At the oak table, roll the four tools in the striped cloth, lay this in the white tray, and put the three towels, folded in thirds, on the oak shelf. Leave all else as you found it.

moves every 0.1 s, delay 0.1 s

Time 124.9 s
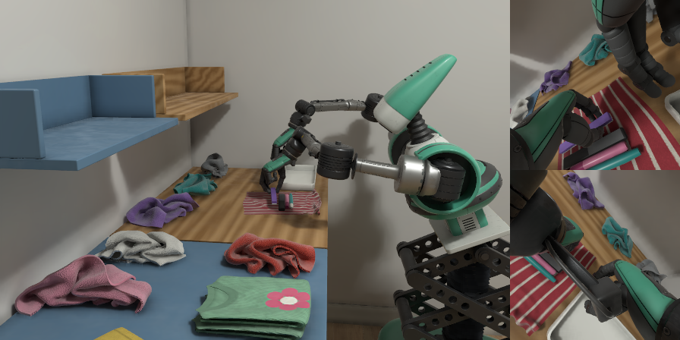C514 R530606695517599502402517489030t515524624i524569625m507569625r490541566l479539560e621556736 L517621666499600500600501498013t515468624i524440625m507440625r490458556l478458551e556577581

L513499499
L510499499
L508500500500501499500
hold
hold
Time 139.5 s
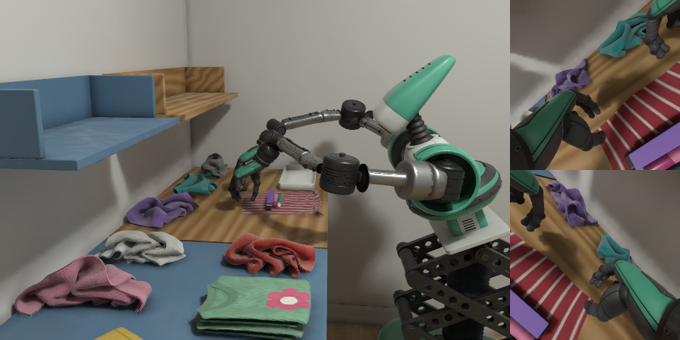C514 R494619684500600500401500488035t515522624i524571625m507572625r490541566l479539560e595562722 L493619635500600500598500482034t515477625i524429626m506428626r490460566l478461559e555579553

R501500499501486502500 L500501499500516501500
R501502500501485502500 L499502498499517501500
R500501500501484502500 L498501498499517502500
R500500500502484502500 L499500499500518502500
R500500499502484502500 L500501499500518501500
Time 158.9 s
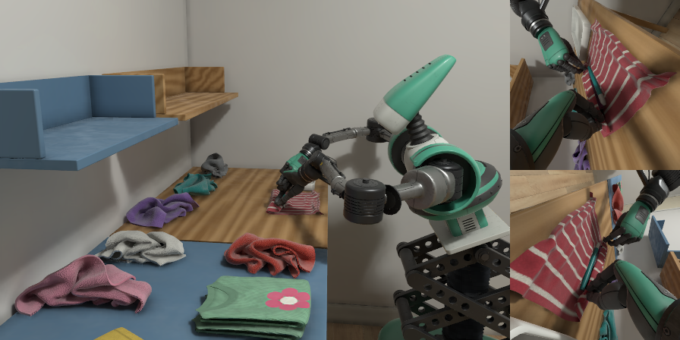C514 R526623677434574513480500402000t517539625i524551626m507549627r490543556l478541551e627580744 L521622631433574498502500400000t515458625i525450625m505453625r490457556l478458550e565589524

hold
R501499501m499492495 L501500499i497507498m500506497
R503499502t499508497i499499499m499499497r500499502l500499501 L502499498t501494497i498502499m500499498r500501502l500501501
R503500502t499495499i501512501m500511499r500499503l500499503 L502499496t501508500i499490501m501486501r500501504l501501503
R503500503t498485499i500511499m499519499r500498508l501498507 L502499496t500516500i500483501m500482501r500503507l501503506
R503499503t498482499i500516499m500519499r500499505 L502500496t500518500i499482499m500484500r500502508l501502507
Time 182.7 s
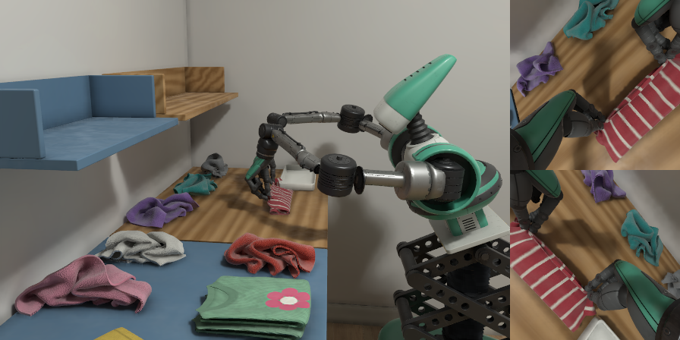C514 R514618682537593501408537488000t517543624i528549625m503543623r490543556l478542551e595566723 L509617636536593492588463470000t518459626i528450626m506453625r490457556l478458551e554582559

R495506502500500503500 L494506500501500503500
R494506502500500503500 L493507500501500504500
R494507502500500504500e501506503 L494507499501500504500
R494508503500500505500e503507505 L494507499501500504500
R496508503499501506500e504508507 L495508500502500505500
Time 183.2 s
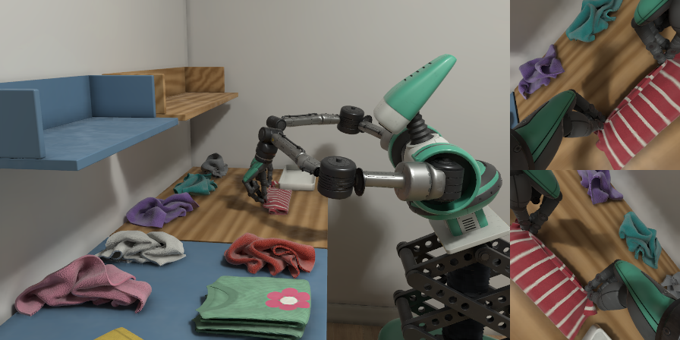C514 R511621683532595501406532488000t517543624i528549625m503543623r490543556l478542551e594567724 L506620636531595493590468469000t518459626i528450626m506453625r490457556l478458551e554583558

R497509503499501506500e505506507 L496509500502500506500
R497509502500500505500 L497509499501500506500
R498507501500500505500 L498507499501500505500
R499506501500500504500 L498506499501500504500
R500504502500500503500
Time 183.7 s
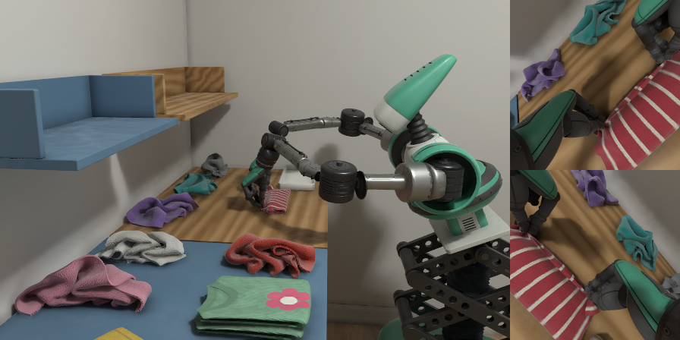C514 R508625683523597500403523488000t517543624i527549625m503543623r490543556l478542551e596570726 L504624637523597496592477469000t518459626i528450626m506453625r490457556l478458551e554585555

L499502499
hold
hold
hold
hold
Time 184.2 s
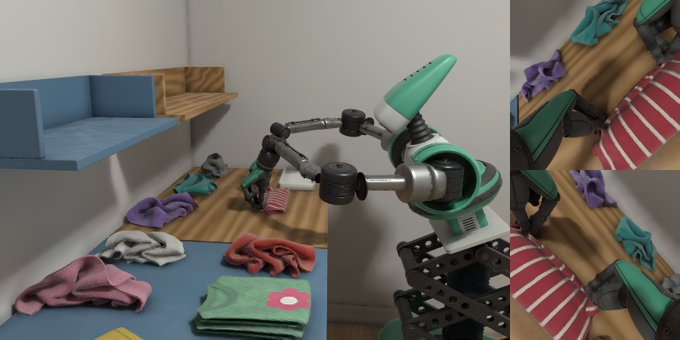C514 R508626683521598500403521488000t517543624i528549625m503543623r490543556l478542551e597570727 L503625637521598496593479468000t518459626i528450626m506453625r490457556l478458551e554586555

hold
hold
hold
hold
hold
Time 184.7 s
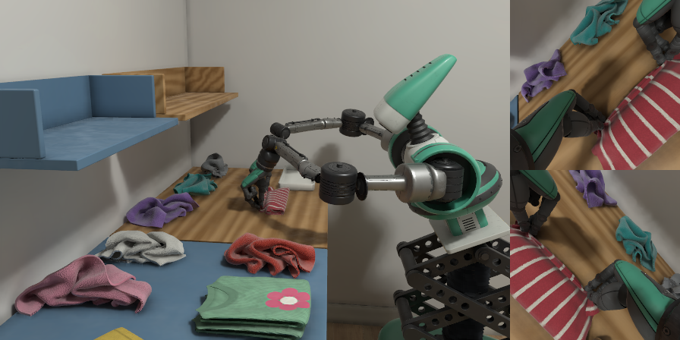C514 R508626683521598500403521488000t517543624i528549625m503543623r490543556l478542551e597570727 L503625637521598496593479468000t518459626i528450626m506453625r490457556l478458551e554586555

hold
hold
hold
hold
hold
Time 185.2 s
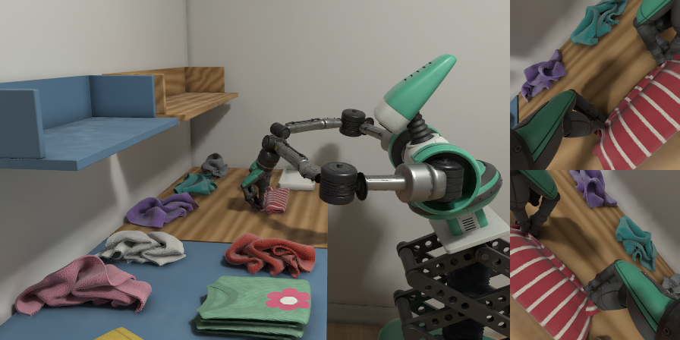C514 R508626683521598500403521488000t517543624i528549625m503543623r490543556l478542551e597570727 L503625637521598496593479468000t518459626i528450626m506453625r490457556l478458551e554586555

hold
hold
hold
hold
hold
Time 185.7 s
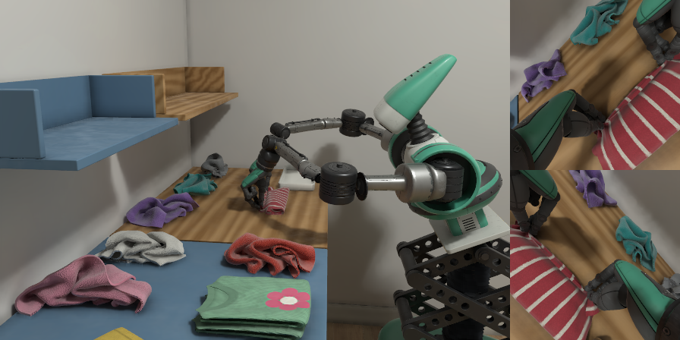C514 R508626683521598500403521488000t517543624i528549625m503543623r490543556l478542551e597570727 L503625637521598496593479468000t518459626i528450626m506453625r490457556l478458551e554586555

hold
hold
hold
hold
hold
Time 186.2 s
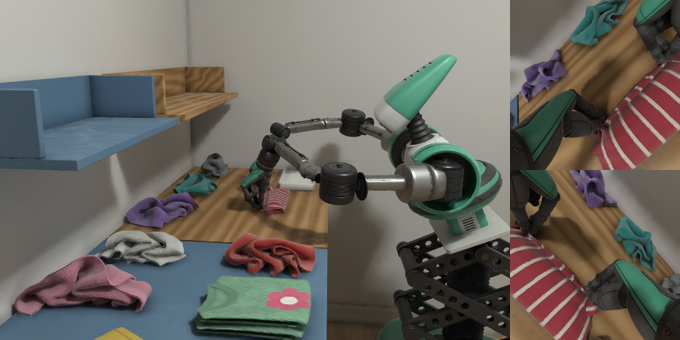C514 R508626683521598500403521488000t517543624i528549625m503543623r490543556l478542551e597570727 L503625637521598496593479469000t518459626i528450626m506453625r490457556l478458551e554586555

hold
R499501502t501524489 L499500499
Rt500516492i494491496m502499498r500500502l500499501 Lt500478491i494509496m500505495r500500502l501501501
R498502501500500500500t498500498i496504499m502511501r500498506l500499503 L498501499t498497497i496497500m500492499r500501504l501501503
R498502501t498486500i498514500m502521502r500498505l501497506 L498501499t497512498i497487500m500483500r500502508l501503507
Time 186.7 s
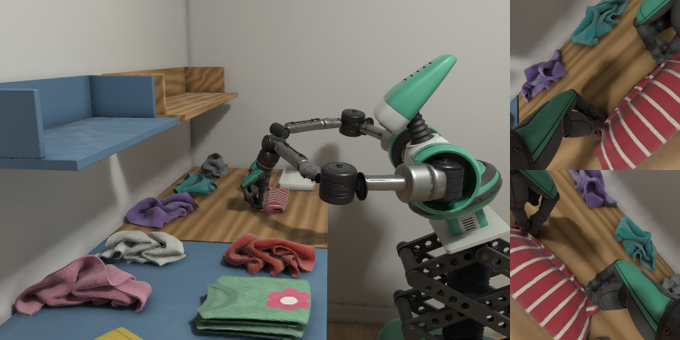C514 R508627683521598500403521488000t517543624i527550626m504544623r490543556l478542551e597570727 L503625637521598496593479468000t518459626i528449626m506452625r490457556l478458551e554586555

R498502502t497482502i497514500m501521503r500498507l501499505 L497502500t496516499i497486499m500482501r500501505l500501504
R498501501t497483502i499512499m501516502 Lt498516500i498486499m500486501
R498500500t499493501i499506500m501505501r500500504l500500502 L498501501t499507500i499494499m500495500r500500502l500500502
R498500500t500499500i500501500l500500502 L498500500i499499500l500500502
Rm500499500r500500501 Lt500499500m500501500r500500502
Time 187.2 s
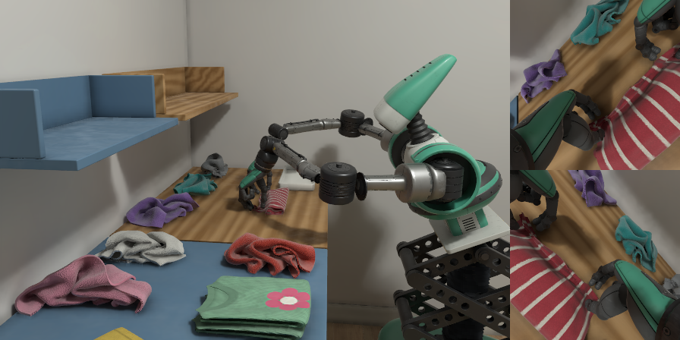C514 R506627684521598500403521488027t515526625i524567625m506568625r490540565l479539558e596571726 L501626637521598496593479469026t515473624i524433625m506432625r490459564l478460558e554586555

Ri500499500l500500502 L500500500r500500502l501500501
hold
Li501500500r500501501
Ll500501501
R500497500 L500498500
R499493500 L499494500
R498488500 L498488500
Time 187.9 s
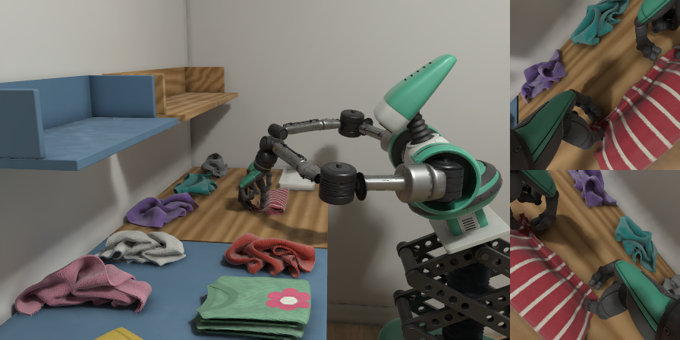C514 R506627684521598500403521488025t515527624i524566625m506567625r490540566l478539560e596571726 L501626637521598496593479469024t515473624i524434625m506433625r490460566l479461560e554586556

R497484501 L497484499
R497482500 L496481499
R498481498 L496481497500500501500
R502483493500502501500 L496483490501502502500
R508486486500504502500 L496484481501505502500
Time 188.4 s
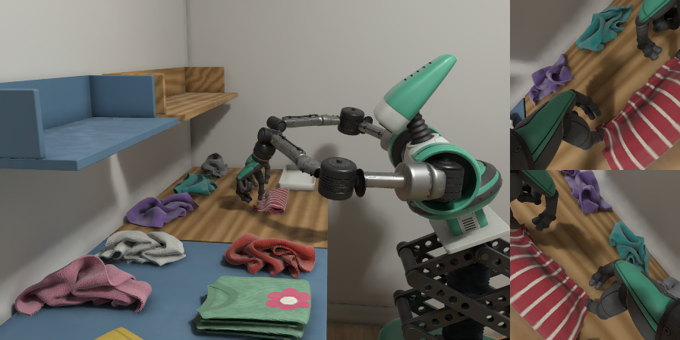C514 R505620684521598500403521488025t515527624i524566625m506567625r490540566l478539560e595568724 L500619636521598496593479468024t515473624i524434625m506433625r490460566l478461560e554583557

R513488479501506503500 L497485472501507503500
R516490475502507504500 L498486467501509504500e506497468
R518491472502507504500 L497487464501509504500e508497466
R518491472501507504500 L497488464500509504500
R518491472501507504500 L498488465500509504500
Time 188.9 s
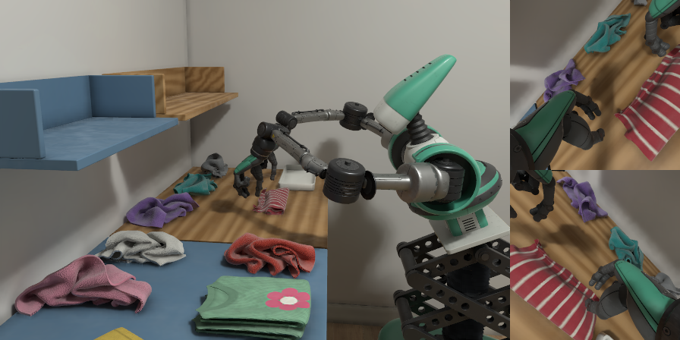C514 R511614673515599500401515498025t515527624i524566625m506567625r490540566l478539560e597563724 L497611622514599496589486457024t515473624i524434625m506433625r490460566l478461560e557582543

R517492474501506504500 L498489467501509504500
R513493481501504503500 L498491474501507503500
R508496488500503502500e499498498 L499495484500504501500
L500497494
R501500499
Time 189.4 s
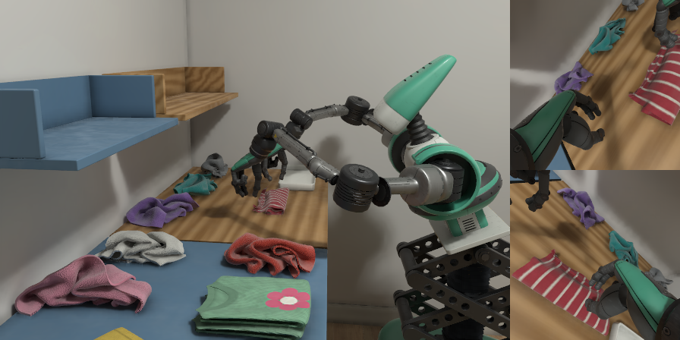C514 R518610662508600500401508508025t515527624i524566625m506567625r490540566l478539560e598558723 L496606607507600495583491445024t515473624i524434625m506433625r490460566l478461560e561583532

hold
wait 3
R500499500
hold
R501499499
hold
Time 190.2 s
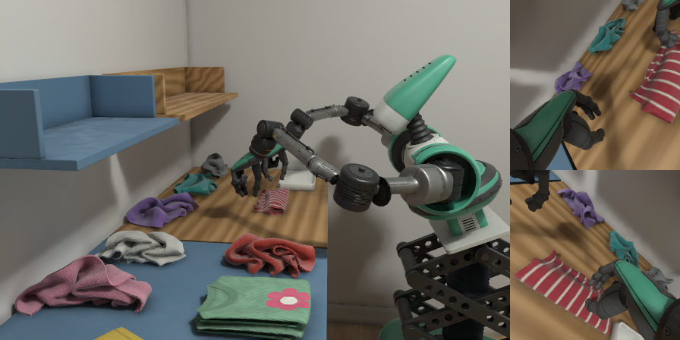C514 R518610661508600499401508508025t515527624i524566625m506567625r490540566l478539560e598558723 L496606607508600495583491445024t515473624i524434625m506433625r490460566l478461560e561583531

hold
hold
Rt500496501i500506502m500502501r500500501
Rt500484502i499519503m500512502r500498512l501498505
Rt500471501i498531500m499526502r498508537l501501526
Rt500467498i497530497m498532500r497539553l497525546
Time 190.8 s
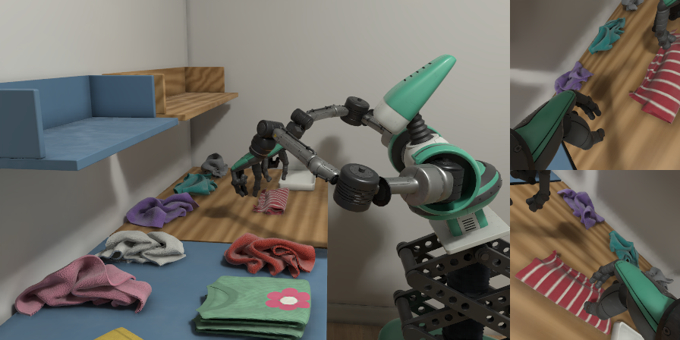C514 R518610661508600499401508508044t515518626i524579628m506574627r490538574l479538563e598558722 L496606607508600495583491445024t515473624i524434625m506433625r490460566l478461560e561583531

Rt500476496i498521496m498524499r495565541l492560537
Rm499515498r498557517l492561515
Rm499507498r501526501l496536498
R500499500r502511498l500512496
Rl501505497
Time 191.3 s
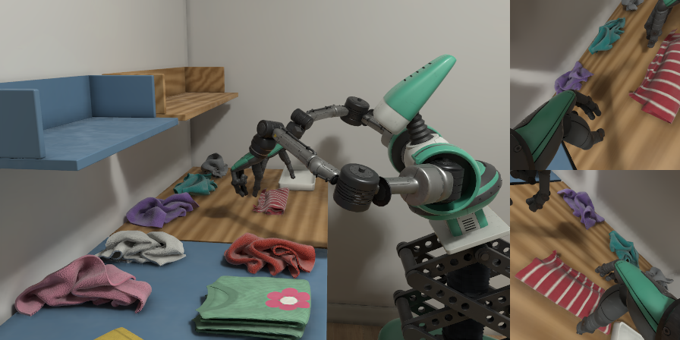C514 R518610661508600499401508508096t515488623i521606624m504606625r487602623l471600605e598558722 L496606607508600495583491445024t515473624i524434625m506433625r490460566l478461560e561583531

Rl501504498
Rr500501499
hold
hold
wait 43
R501501499t500506501i500498500m500498500r500498500l500498501
